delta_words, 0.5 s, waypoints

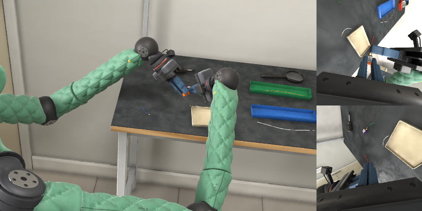R 207 1149 1588, -46 66 60, 40 75 -52, 1. L 172 1149 1576, 70 62 -36, 40 -76 -52, 11. Camera 2112, 4 61 79, 100 -7 0

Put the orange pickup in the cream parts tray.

R right 2 away 2 tipaway 0 close 1 L right 2 down 1 away 2 tipaway 0 close 11
